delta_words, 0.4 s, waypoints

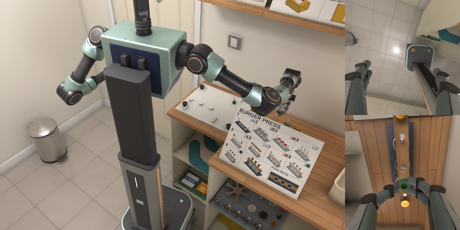R 560 1034 1173, 2 100 3, 63 -4 78, 14, tips 0 -14 145, 12 16 146, -12 16 146. L -318 1076 1370, 0 100 0, 90 0 -43, 126, tips 0 75 145, 12 -74 147, -12 -74 147. Base. Camera 1203, -2 66 75, 100 3 0

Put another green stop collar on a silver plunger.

R left 14 up 1 away 11 ccw 1 close 14t500508497i500494498m500493498 L left 1 tipaway 0 B500500500
